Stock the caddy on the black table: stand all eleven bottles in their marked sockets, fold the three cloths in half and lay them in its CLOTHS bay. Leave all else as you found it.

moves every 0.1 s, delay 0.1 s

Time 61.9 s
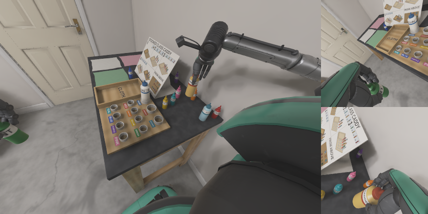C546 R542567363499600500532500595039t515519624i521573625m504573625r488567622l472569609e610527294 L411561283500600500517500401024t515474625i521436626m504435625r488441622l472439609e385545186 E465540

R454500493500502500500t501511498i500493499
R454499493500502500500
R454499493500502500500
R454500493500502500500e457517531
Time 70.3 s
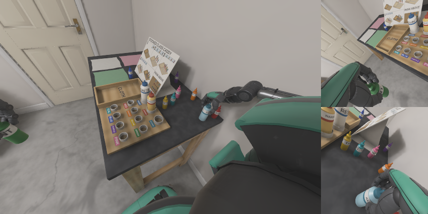C546 R568600347499600501465499594037t515520624i521572625m504572625r488572622l473578609e621531254 L411561283500600500517500401024t515474625i521436626m504435625r488441622l472439609e385545186 E465540

Rt501514497i499494499m500498499r500497500l500494500
Rt501517496i500491498m500494499l500496500
Rt501511497m500495499
Rt500512498i500490498m500494499r500498500l500498500
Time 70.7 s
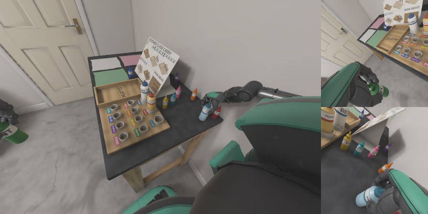C546 R568600347499600501465499594033t516525624i521573625m504573625r488569622l472571609e621531254 L411561283500600500517500401024t515474625i521436626m504435625r488441622l472439609e385545186 E465540

hold
Rt501513497r500498500l500498500
Rt501515497
R500499500
R500494500
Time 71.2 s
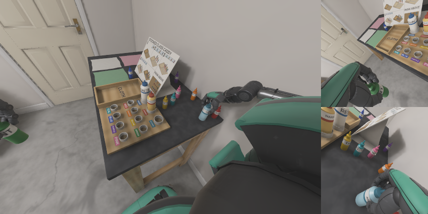C546 R568600347499600501465499594033t515524624i521571625m504572625r488566622l472568610e621531254 L411561283500600500517500401024t515474625i521436626m504435625r488441622l472439609e385545186 E465540

R500488500
R500480500t501513497i499492499
R499473500t501512497
R496468501t501511498i499493499e500501497
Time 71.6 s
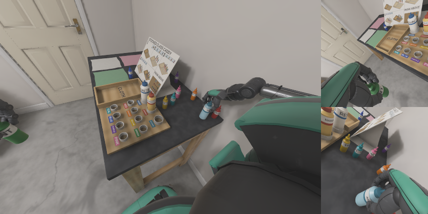C546 R568596347499600501465499594033t515524624i521572625m504572625r488566622l472568610e621530253 L411561283500600500517500401024t515474625i521436626m504435625r488441622l472439609e385545186 E465540

R490467501t501510498m501496499
R480475503500505500500t501509498i500494499
R470485505500510500500t500508498
R462493507500513500500
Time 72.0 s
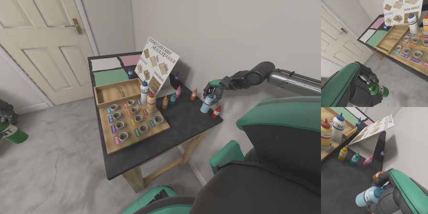C546 R563583348499600501468499595033t515524624i521572626m504572625r488566622l472568610e621529254 L411561283500600500517500401024t515474625i521436626m504435625r488441622l472439609e385545186 E465540

R457497507500513500500
R455500507500513500500t501510498m500496499
R455500507500513500500t501511498
R455500504500513500500t501513498i499492499m500495499r500499500l500499500
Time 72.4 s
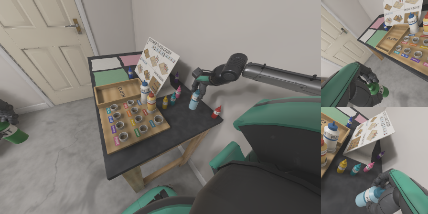C546 R546582350499600501486499599034t515523624i521572626m504572625r488566622l472568610e619529273 L411561283500600500517500401024t515474625i521436626m504435625r488441622l472439609e385545186 E465540

R455499501500513500500
R457499494500510500500
R460500487500506500500t501509498i500493498
R462500480500504500500t500507499i500495499m500496499
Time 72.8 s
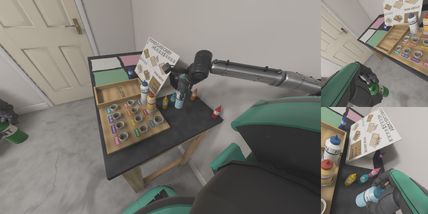C546 R527582349499600500504500600033t515524625i521572626m504572626r488565622l472567610e609533297 L411561283500600500517500401024t515474625i521436626m504435625r488441622l472439609e385545186 E465540

R462499476500503500500t500505499i500496499
R463499475500503500500t500505499m500497499
R466501476500502500500t500505499i500497499e466504529
R474505482500502500500
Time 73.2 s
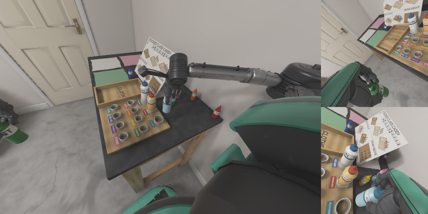C546 R511582340499600500510500600034t515522625i521571626m504572626r488565622l472567610e595537312 L411561283500600500517500401024t515474625i521436626m504435625r488441622l472439609e385545186 E465540

R484508489t500508498i500497499
R494512495t501510498i500495499
R499513498t501511498i499494499m500496499
R500508499t501514497i499492499m500495499
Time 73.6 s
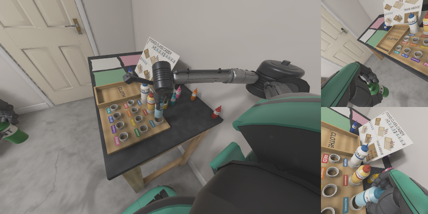C546 R503585334499600500512500599034t515523624i521571625m504572625r488565622l472567610e586538319 L411561283500600500517500401024t515474625i521436626m504435625r488441622l472439609e385545186 E465540

hold
hold
Rt500511498i500493499
R501500500t500509498i500494498
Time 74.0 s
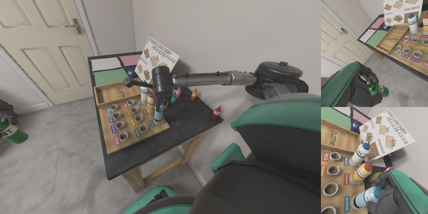C546 R503588334499600500512500599033t515523624i521571626m504572626r488565622l472567610e586539319 L411561283500600500517500401024t515474625i521436626m504435625r488441622l472439609e385545186 E465540

R502503500i500494499m501496499
R502506499t500508499i500495499
R502506499t500510498
R501506500t500509498
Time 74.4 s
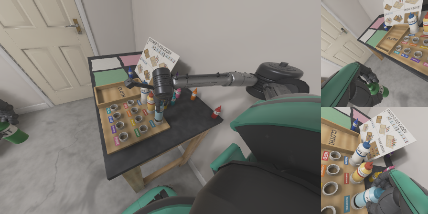C546 R504589334499600500512500599034t515523624i521571626m504572626r488565622l472567610e587539318 L411561283500600500517500401024t515474625i521436626m504435625r488441622l472439609e385545186 E465540

R500507500
R500508500t500508499
R500509500t500509499
R500509500t501510498
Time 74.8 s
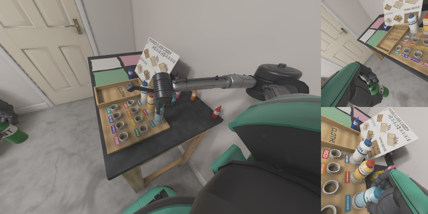C546 R504592334499600500512500599034t515523624i521571626m504572626r488565622l472567610e587540318 L411561283500600500517500401024t515474625i521436626m504435625r488441622l472439609e385545186 E465540

R500509500t501509498
R500508499t501507498i499496499
Rt500507499
R501501500t500509498
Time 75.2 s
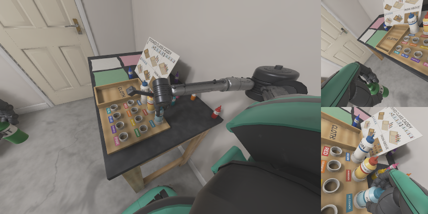C546 R504596334499600500512500599034t516522624i521571626m504572626r488565622l472567610e587541318 L411561283500600500517500401024t515474625i521436626m504435625r488441622l472439609e385545186 E465540

R501501500t500513498i500494499m500496499
Rt501514497i500493499
Rt500511498i500494499
Rt500504500i500498500m500498500
Rt500499500i500501500m500501500
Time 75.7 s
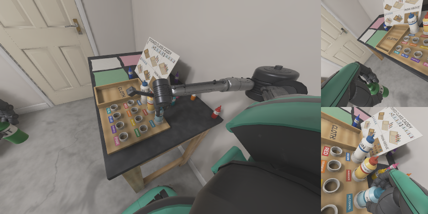C546 R504596334499600500512500599033t516523624i521571626m504572625r488565622l472567610e587541318 L411561283500600500517500401024t515474625i521436626m504435625r488441622l472439609e385545186 E465540

Rt500498500r500502500l500502500
Rt500498500i499502500m500502500r500503500l500503500
Rt500498500i499503500m500503500r500503500l500503500
Rt500495500i500505500m500505500r500506500l500506500
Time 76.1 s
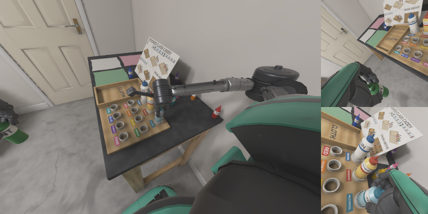C546 R504597334499600500512500599038t516520625i521573626m504573626r488568622l472570610e587541318 L411561283500600500517500401024t515474625i521436626m504435625r488441622l472439609e385545186 E465540

Rt500492500i500508500m500508500r500511500l501511500
Rm500506500r500511500l501510500
Rr500508500l500508499
hold
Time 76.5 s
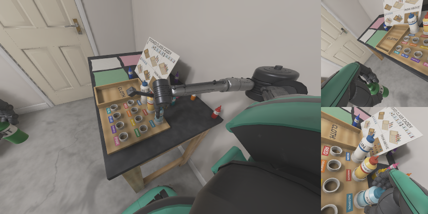C546 R504597334499600500512500599053t515513625i521581626m504581626r488579622l473581610e587541318 L411561283500600500517500401024t515474625i521436626m504435625r488441622l472439609e385545186 E465540

hold
Rl500501500
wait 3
R500492500 L506501502
R500483500 L512502505
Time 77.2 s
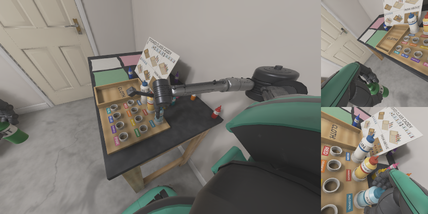C546 R504596334499600500512500599055t515512625i521581626m504582626r488581622l472584609e587541318 L411561283500600500517500401024t515474625i521436626m504435625r488441622l472439609e385545186 E465540

R500474500 L517503508
R500468499 L520503510
R500462500 L524504512500501500500
R501459502500499500500e501486500 L528506513
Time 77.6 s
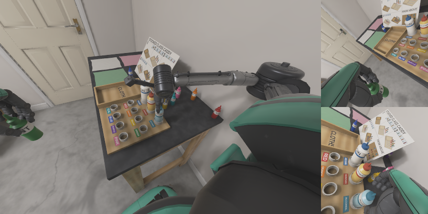C546 R504584334499600500512500599055t515512625i521581626m504582626r488581622l472584609e587539318 L419563286500600500516500401024t515474625i521436626m504435625r488441622l472439609e385547192 E465540

R502466507500495500500 L531507514
R504477511500490500500 L532506515
R506489516499485500500 L533506515500501500500
R507495520500482500500 L533506515
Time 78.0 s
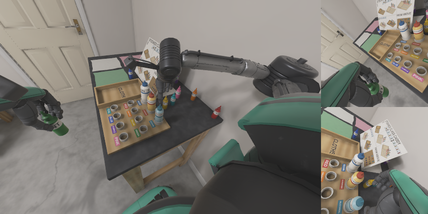C546 R505572338499600500501500600055t515512625i521581626m504582626r488581622l472584609e589535317 L432566293500600500516500401024t515474625i521436626m504435625r488441622l472439609e386550205 E465540

R507498521500482500500 L533507515
R507499521500482500500 L532507516
R507499521500481501500 L532506516501501499500
R507499521500481501500 L532506515
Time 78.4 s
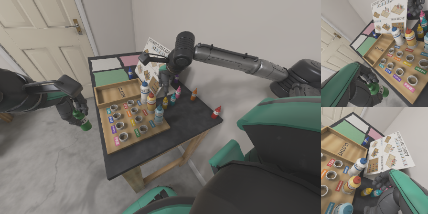C546 R507571347500600500474500597055t515512625i521581626m504582626r488581622l472584609e598534310 L446569300500600500515500401024t515474625i521436626m504435625r488441622l472439609e391553220 E465540

R507498520501482500500 L532507515500501500500e515500529
R507499520501482500500 L533507515e516498529
R507499521500481501500 L533506515
R507499521500481500500 L532506515
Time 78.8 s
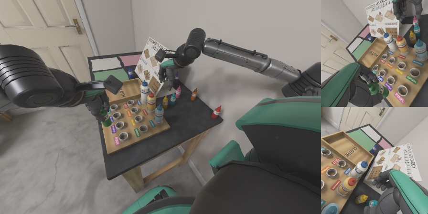C546 R510571356499600500448499586055t515512625i521581626m504582626r488581622l472584609e603533305 L460572306500600500513500401024t515474625i521436626m504435625r488441622l472439609e398553232 E465540

R506502519501481500500 L532506515501501500500
R505508516501483500500 L532507515
R504520512500489500500 L530510514500501499500
R503531507 L528513513
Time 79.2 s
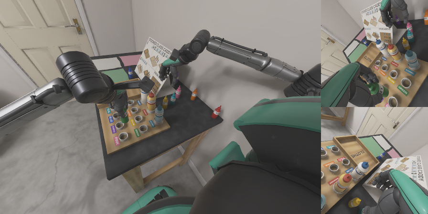C546 R512573364499600501428499570055t515512625i521581626m504582626r488581622l472584609e604533304 L474575313500600500512500401024t515474625i521436626m504435625r488441622l472439609e407554243 E465540

R501540503 L524518511
R501545501501500500500 L520521509
R500546500 L516524507
R500543499 L512526505e507507503
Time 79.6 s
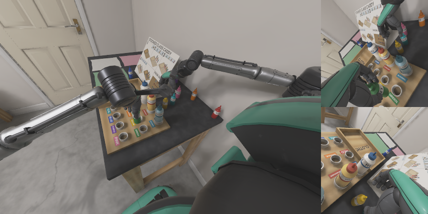C546 R513591365499600501427499568055t515512625i521581626m504582626r488581622l472584609e603535304 L484583318501600500512500401024t515474625i521436626m504435625r488441622l472439609e415556249 E465540

R500536499 L509523504
R501529500 L507519503
R501519500 L505515502
R500511499 L504511501
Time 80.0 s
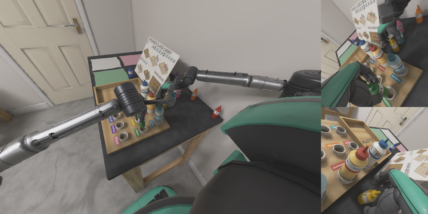C546 R513605365499600500427499568055t515512625i521581626m504582626r488581622l472584609e602537305 L488593319501600500512500401024t515474625i521436626m504435625r488441622l472439609e418559250 E465540

R499504499 L502505500
hold
R500500500
hold
hold
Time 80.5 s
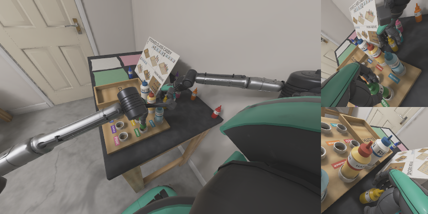C546 R513607365499600501427499568055t515512625i521581626m504582626r488581622l472584609e602537306 L488595320501600500512500401024t515474625i521436626m504435625r488441622l472439609e419561250 E465540

hold
L500503500
L499507500501500501500
L499508500
L500507500
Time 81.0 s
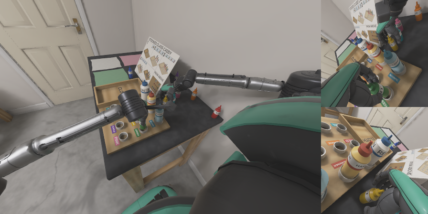C546 R513607365499600501427499568055t515512625i521581626m504582626r488581622l472584609e602537306 L488597320500600501512501401024t515474625i521436626m504435625r488441622l472439609e419561250 E465540

L500508500
L500508499
L500508499
L500507500
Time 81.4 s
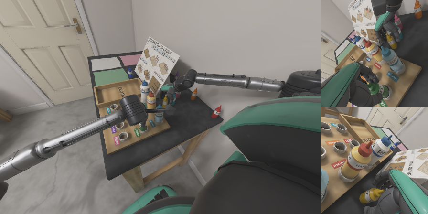C546 R513607365499600501427499568055t515512625i521581626m504582626r488581622l472584609e602537305 L488601320500600501512501401024t515474625i521436626m504435625r488441622l472439609e419563249 E465540

L500506500
L500505500
L500503500
hold
